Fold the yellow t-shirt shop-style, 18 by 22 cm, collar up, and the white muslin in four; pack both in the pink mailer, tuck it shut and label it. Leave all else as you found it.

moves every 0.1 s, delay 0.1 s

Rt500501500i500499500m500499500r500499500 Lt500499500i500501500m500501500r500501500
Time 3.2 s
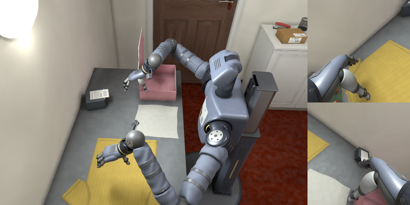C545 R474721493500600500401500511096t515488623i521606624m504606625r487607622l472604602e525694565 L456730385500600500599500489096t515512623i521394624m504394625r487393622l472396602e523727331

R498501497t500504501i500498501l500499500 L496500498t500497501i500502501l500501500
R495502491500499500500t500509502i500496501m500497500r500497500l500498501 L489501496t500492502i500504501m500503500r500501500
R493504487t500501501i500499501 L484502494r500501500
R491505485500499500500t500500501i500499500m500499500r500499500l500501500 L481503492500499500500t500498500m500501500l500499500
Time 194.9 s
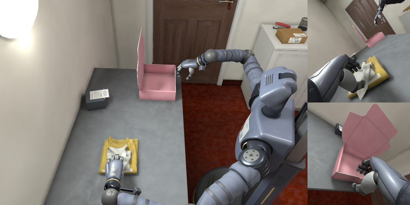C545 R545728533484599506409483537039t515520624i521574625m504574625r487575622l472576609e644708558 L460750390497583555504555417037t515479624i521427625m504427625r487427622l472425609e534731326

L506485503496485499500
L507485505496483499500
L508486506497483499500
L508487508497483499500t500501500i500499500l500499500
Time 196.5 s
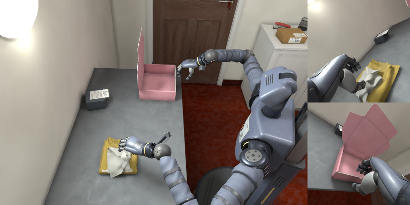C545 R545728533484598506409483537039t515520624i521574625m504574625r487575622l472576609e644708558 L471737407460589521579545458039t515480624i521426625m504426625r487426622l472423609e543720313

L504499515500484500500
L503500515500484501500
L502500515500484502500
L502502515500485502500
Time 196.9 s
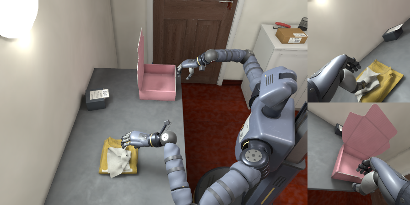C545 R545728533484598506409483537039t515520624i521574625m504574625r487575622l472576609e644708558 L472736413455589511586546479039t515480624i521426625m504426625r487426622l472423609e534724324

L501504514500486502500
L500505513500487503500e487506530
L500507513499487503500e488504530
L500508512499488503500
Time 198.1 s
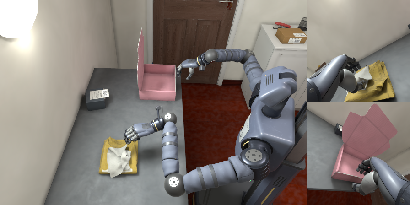C545 R545728533484599506409483537039t515520624i521574625m504574625r487575622l472576609e644708558 L471744427447584486581554522039t515480624i521426625m504426625r487426622l472423609e522732359

hold
hold
L499502500
L498504499
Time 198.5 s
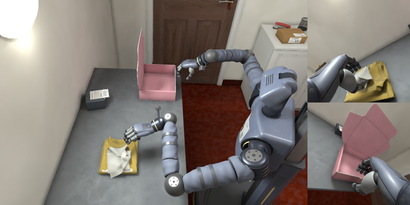C545 R545728533484598506409483537039t515520624i521574625m504574625r487575622l472576609e644708558 L471744427447584486581554522039t515480624i521426625m504426625r487426622l472423609e522733359

L496506497500501500500
L496507497500502500500
L496508497500502499500
L495509497500502499500l500501500
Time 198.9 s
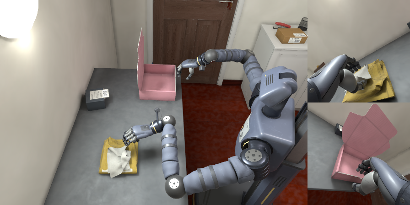C545 R545728533484598506409483537039t515520624i521574625m504574625r487575622l472576609e644708558 L469747426448584487581554521039t515480624i521426625m504426625r487426622l472423609e523734358

L494509497500502500500t500496500i500502500m500501500
L494509497500503500500t500499500i500501500e501499492
L493509497t500497500i500502500
L493509497500502499500t500501500i500499500r500501500
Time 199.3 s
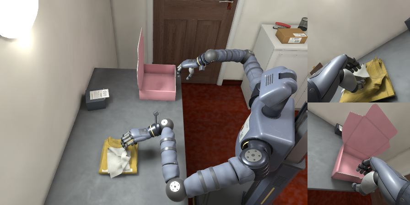C545 R545728533484599506409483537039t515520624i521574625m504574625r487575622l472576609e644708558 L466751424448584489582554518036t515478624i521427625m504427625r487426622l472424609e523734355

L493510497500502499500i500500501
L492508496501502499500i500499500l500501500
L492507497t500496500i500503500m500501500
L492506498500501499500t500499501i500502500r500501500l500502500
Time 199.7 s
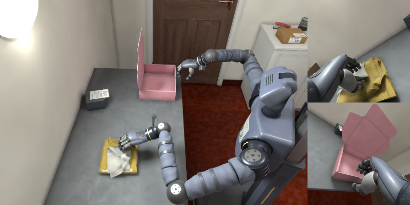C545 R545728533484598506409483537039t515520624i521574625m504574625r487575622l472576609e644708558 L463755423449585491584552516037t515479624i521427625m504427625r487427622l472424609e524735352

L492504499t500497500i500503500m500501500
L492502499t500501500i500501500r500501500
L493501499t500501500
L494500499i500499500
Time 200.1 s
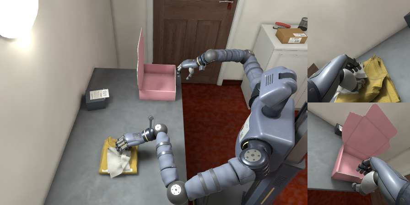C545 R545728533484598506409483537039t515520624i521574625m504574625r487575622l472576609e644708558 L459757422449586491584551515033t515477624i521429625m504428625r487428622l472426609e524736352

L496500500
hold
hold
hold
L502500501t500499500i500501500r500506500l500506500
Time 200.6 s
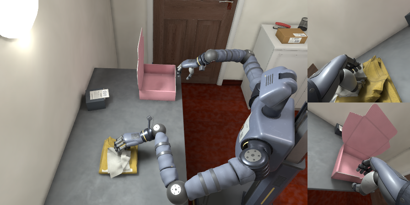C545 R545728533484598506409483537039t515520624i521574625m504574625r487575622l472576609e644708558 L458757422449586491584552515034t515478624i521429625m504428625r487428622l472426609e524736352

L503501501t501494499i500503499m500501500
L503501501t500497500i500504500m500503500r500503500l501503500
L502501501t500492500i500509500m500509500r500506500l501505500
L503501501t500499500i500500501m500501500r500502500l500501500
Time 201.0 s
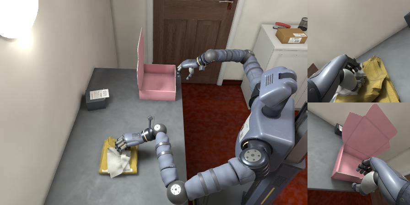C545 R545728533484599506409483537039t515520624i521574625m504574625r487575622l472576609e644708558 L459757423449586491584552515028t515474624i521432625m504430625r487433622l472431609e524736352

L503501501t500493498i500503499m500501499r500503500l500503500
L503501501t500497500i500506500m500505500r500506500l500505500
L502501501t500498501i500505500m500504501
L502501501t500500501i500504500m500504500r500506500l500505500
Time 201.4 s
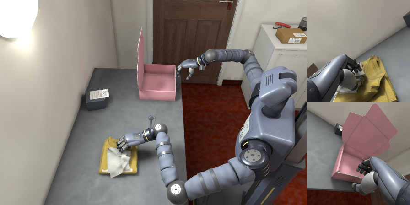C545 R545728533484598506409483537039t515520624i521574625m504574625r487575622l472576609e644708558 L460758423449586491584552515016t515468624i521438625m504436625r487439622l472436609e524736353

L502501500t500497501i500506500m500505500r500506499l500505500
L502501500t500496500r500506500l500505500
Lt500495500i500505500m500505500r500506500l500505500
Lt500494500i500506500m500505500r500505500l500505500
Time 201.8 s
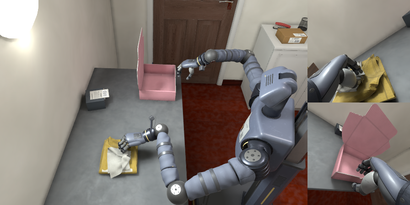C545 R545728533484598506409483537039t515520624i521574625m504574625r487575622l472576609e644708558 L461758423449586491584552515008t515466625i521444626m504441625r487446622l472443609e525737353

Lt500495500i500506500m500505500r500506500l500505500
Lt500495500i500507499m500505500l500505500
Lt500494500i500506498m500505500l500505500
Lt500493499m500505499
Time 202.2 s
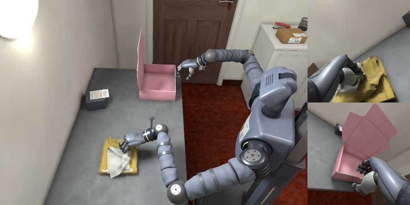C545 R545728533484598506409483537039t515520624i521574625m504574625r487575622l472576609e644708558 L461758423449586491584552515000t515462625i521449626m504447626r487453622l472449609e525737353

Lt500493499m500506499
Lt501492497m500502499
Lt502485495i498509497m501503498
Lt502478491i498513495m501505497
hold
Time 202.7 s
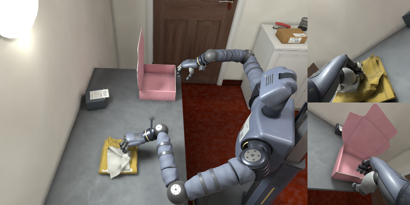C545 R545728533484598506409483537039t515520624i521574625m504574625r487575622l472576609e644708558 L461758423449586491584552515000t515460625i522449626m504450625r487453622l472451609e525737353

hold
hold
hold
L499497500500499499500
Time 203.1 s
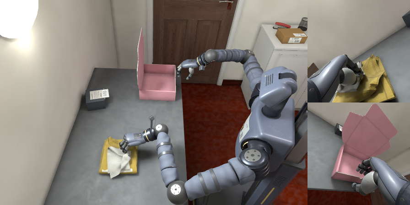C545 R545728533484598506409483537039t515520624i521574625m504574625r487575622l472576609e644708558 L461758423449586491584552515000t515460625i522449626m504450625r487453622l472451609e525737353

L498493499501498498500
L497490499501498498500
L497489499500498498500
L497489498500498498500
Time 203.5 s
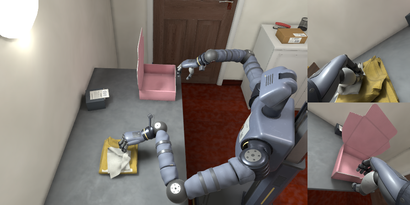C545 R545728533484598506409483537039t515520624i521574625m504574625r487575622l472576609e644708558 L460755423452587490585549518000t515460625i522449626m504450625r487453622l472451609e524736354

L497488497501497497500e497491502
L496487496501497497500
L496487496501496496500
L496487495501496495500
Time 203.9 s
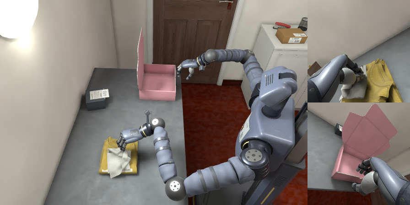C545 R545728533484598506409483537039t515520624i521574625m504574625r487575622l472576609e644708558 L459750422456589489586545522000t515460625i522449626m504450625r487453622l472451609e523732355

L495487493502495495500
L495486492502495495500
L495486491502495494500
L495487490502495494500
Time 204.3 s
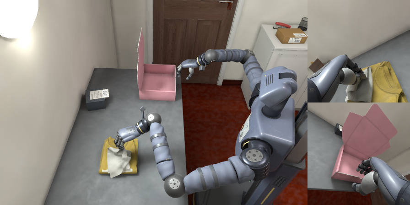C545 R545728533484598506409483537039t515520624i521574625m504574625r487575622l472576609e644708558 L457744419464593489588537530000t515459625i522449626m504450625r487453622l472451609e522729357

L495488488502494494500
L494489487502494494500
L493491486502494493500
L493495484504492492500
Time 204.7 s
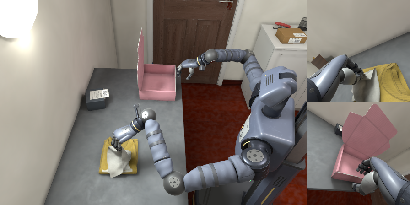C545 R545728533484598506409483537039t515520624i521574625m504574625r487575622l472576609e644708558 L455740413474596489588528539000t515459625i522449626m504450625r487453622l472451609e521726357

L493499483505491491500
L492502483505491491500e499494500
L492503483505491491500e499493500
L493503483505491492500
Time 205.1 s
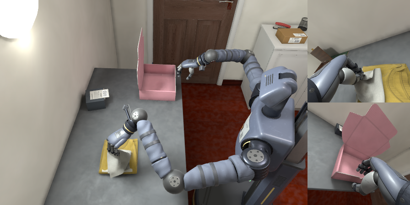C545 R545728533484599506409483537039t515520624i521574625m504574625r487575622l472576609e644708558 L452740406489599494585513552000t514459625i522449626m504450625r487453622l472451609e520723358

L493504484505491492500
L494506485506491491500
L495507485506491491500
L496508486506492493500
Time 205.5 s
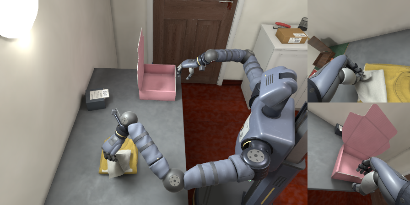C545 R545728533484598506409483537039t515520624i521574625m504574625r487575622l472576609e644708558 L450742400503600503577496563000t514459625i522449626m504450625r487453622l472451609e520722359

L496510487506493494500
L497511489506493494500
L497511491506493494500
L498512492505493494500
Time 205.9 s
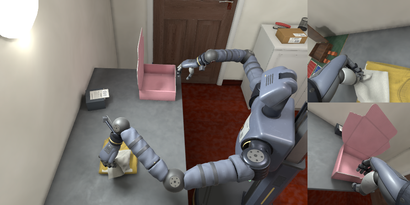C545 R545728533484598506409483537039t515520624i521574625m504574625r487575622l472576609e644708558 L449746395511598513569483570000t514459625i522449626m504450625r487453622l472451609e520722359

L499511493505494495500
L499510495504495496500
L499510495503495497500
L500509497503495498500
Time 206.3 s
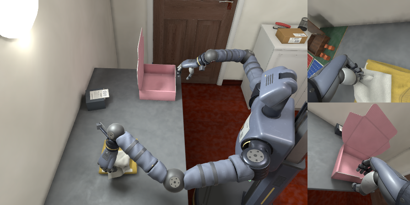C545 R545728533484598506409483537039t515520624i521574625m504574625r487575622l472576609e644708558 L448751392517596521561473575000t514459625i522449626m504450625r487453622l472451609e520723359

L500508498503496498500
L500505499
hold
hold
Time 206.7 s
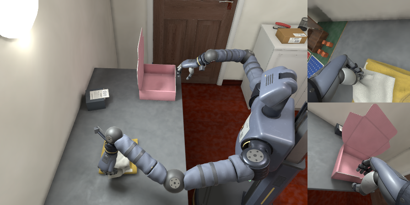C545 R545728533484598506409483537039t515520624i521574625m504574625r487575622l472576609e644708558 L448754392518595525557469576000t514459625i522449626m504450625r487453622l472451609e520724359

hold
hold
L501500497500497500500
L501501495500493500500
L501503494500490500500
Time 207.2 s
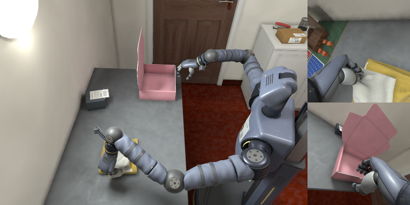C545 R545728533484599506409483537039t515520624i521574625m504574625r487575622l472576609e644708558 L448754391517595525554469578000t514459625i522449626m504450625r487453622l472451609e520725359

L502504493500489500500
L502504493500489500500
L502504493500489500500
L502505493500489499500
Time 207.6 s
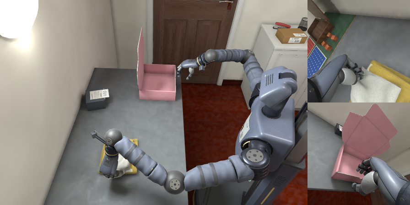C545 R545728533484599506409483537039t515520624i521574625m504574625r487575622l472576609e644708558 L449756388513595528541469586000t514459625i522449626m504450625r487453622l472451609e520726359

L501506494500490499500
L501505496500493500500
L501504497500495500500
L501502497500497500500
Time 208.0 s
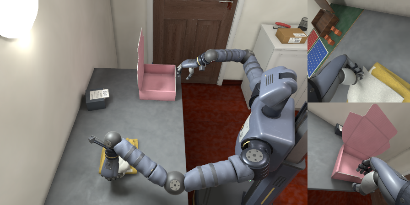C545 R545728533484599506409483537039t515520624i521574625m504574625r487575622l472576609e644708558 L449758386510595530529469590000t514459625i522449626m504450625r487453622l472451609e521727359

hold
L500500500
hold
Lm500505497
L500499500t502487495i498507497m500501498r500496500l500496500
Lt501495498i499502499m500499499r500495500l499495500
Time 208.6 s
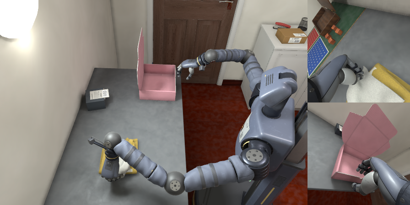C545 R545728533484599506409483537039t515520624i521574625m504574625r487575622l472576609e644708558 L450758386509595530527469591000t514459625i522449626m504450625r487453622l472451609e521727358

L500499499t501509500i499489501m500489500r500486500l499483501
L499500497t501504500i500497499m500496500r500494500l500494500
L499501496t501512500i500487499m500489500r500492499l501491500
L499501497t500511500i500490499m500490500r500491500l502493499
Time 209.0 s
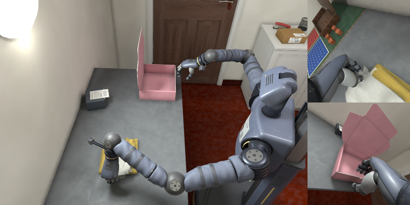C545 R545728533484598506409483537039t515520624i521574625m504574625r487575622l472576609e644708558 L449758385509595530528469591006t515463624i521443626m504442625r487443622l471440610e521727358

L499501498r500490500
L500500499500499500500l500494500
L500499499500496500500r500497500
L500499499500493499500
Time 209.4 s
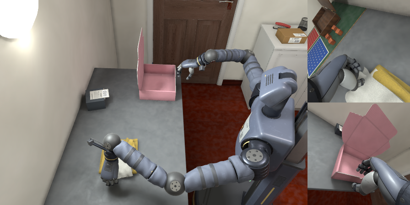C545 R545728533484599506409483537039t515520624i521574625m504574625r487575622l472576609e644708558 L449759384509595530526469591026t515473624i521433625m504433625r487433622l473431609e521727358

L501498500501492499500r500499500l500499500
L501498500501491499500
L501498500501490498500e498492504
L500498500501490498500
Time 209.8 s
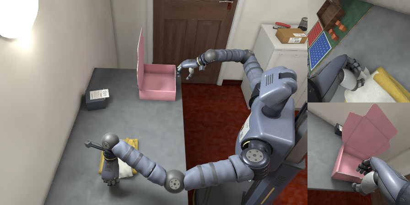C545 R545728533484598506409483537039t515520624i521574625m504574625r487575622l472576609e644708558 L449758384506594532514467594026t515474624i521433625m504432625r487432622l472430609e520726360

L500498499501489499500e498489500
L501498500501489498500
L501497499501488498500e498488503
L500497500501488498500t500501500i500499500m500499500r500499500l500499500e498485504
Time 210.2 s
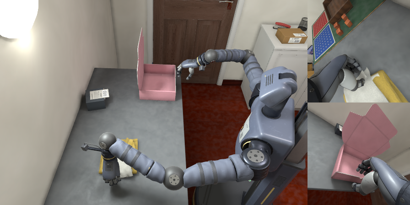C545 R545728533484599506409483537039t515520624i521574625m504574625r487575622l472576609e644708558 L449757384504594534497466594026t515474624i521433625m504432625r487432622l472430609e519722361

L500497499501488498500
L501497500501487498500e500490505
L501498500501486498500
L500497499501486498500t500501500e500487506
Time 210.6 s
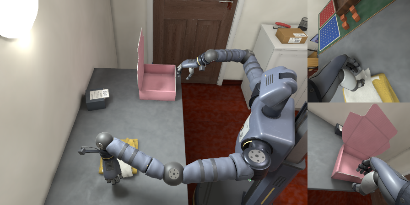C545 R545728533484599506409483537039t515520624i521574625m504574625r487575622l472576609e644708558 L449756384499593536478465591028t515475624i521432625m504431625r487431622l472429609e519717363

L501497500502486498500
L501496499502486498500i500499500m500499500l500499500
Re500500499 L501497500501485498500e499489511
L501497500501485497500r500499500
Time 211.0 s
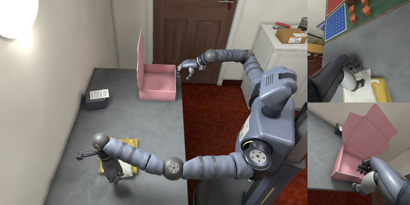C545 R545728533484598506409483537039t515520624i521574625m504574625r487575622l472576609e644708558 L449754384494592538457463583029t515475624i521431625m504431625r487431622l472429609e518712366

L501496500501485497500
L501497500502484498500t500501500l500499500
L501496500501485498500e502484530
L502498499500491499500e503483530
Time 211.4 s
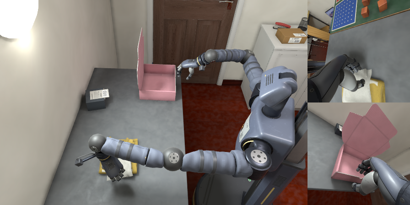C545 R545728533484598506409483537039t515520624i521574625m504574625r487575622l472576609e644708558 L449753384488592538438464569030t515476624i521431625m504431625r487430622l472428609e518707374

L502497500500497500500
L501500500
hold
hold
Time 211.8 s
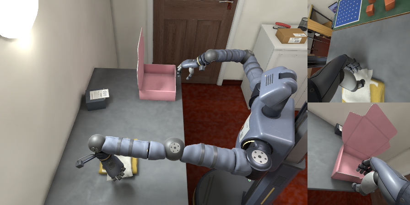C545 R545728533484598506409483537039t515520624i521574625m504574625r487575622l472576609e644708558 L450752384487592537434464566031t515476624i521431625m504431625r487430622l472428609e519702382

L499499500498504500500e497513477
L500497500497509501500e496517465
L500497497496511502500e499508472
L502500499496512501500
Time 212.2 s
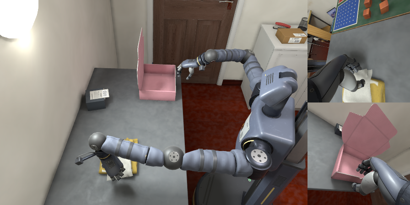C545 R545728533484599506409483537039t515520624i521574625m504574625r487575622l472576609e644708558 L450752383489593535440466573031t515476624i521431625m504431625r487430622l472428609e518706374

L502497501496512501500
L501497500496512502500
L501497499496512502500
L501497499497513502500i500499500m500499500
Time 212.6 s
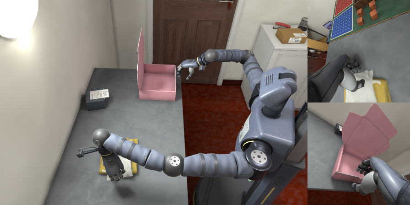C545 R545728533484598506409483537039t515520624i521574625m504574625r487575622l472576609e644709558 L450751383493595530456470584031t515476624i521431625m504431625r487430622l472428609e518707367

L501497500497514502500e500497487
L501497500496514502500
L501497500496514502500
L500497500497514501500
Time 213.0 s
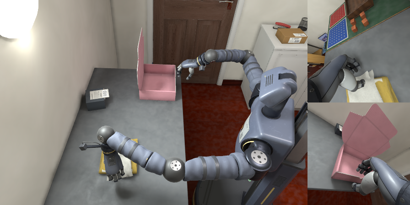C545 R545728533484599506409483537039t515520624i521574625m504574625r487575622l472576609e644709558 L451750383496597526475474593031t515476624i521430625m504430625r487430622l472428609e519707362

L500497500497514501500
L501497500497515501500r500499500
L501497500497516501500
L501497500497516501500t500501500l500499500
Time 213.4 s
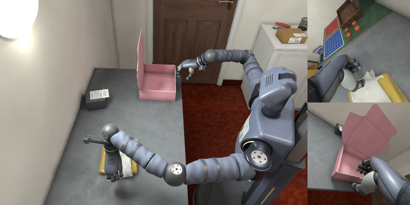C545 R545728533484599506409483537039t515520624i521574625m504574625r487575622l472576609e644709558 L451749383500598522497478598032t515476624i521430625m504430625r487429622l472428609e519706357

L501497500496516501500
L500496500496516501500i500499500m500499500r500499500
L500496500497517500500
L501497500497517500500t501501500i500499500l500499500
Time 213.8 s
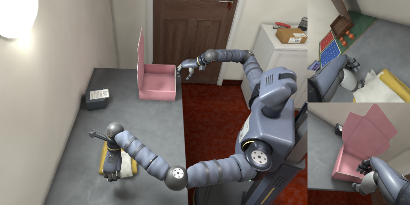C545 R545728533484599506409483537039t515520624i521574625m504574625r487575622l472576609e644709558 L452747383504599516522484596033t514477624i521429625m504429625r487428622l472427609e520706353

L501497500497517501500
L502496500497517502500t500502500i500499500m500499500r500499500l500499500
L501496500497517502500t500501500e505496485
L501496500497518502500t500501500i500499500m500499500r500499500l500499500e505496485
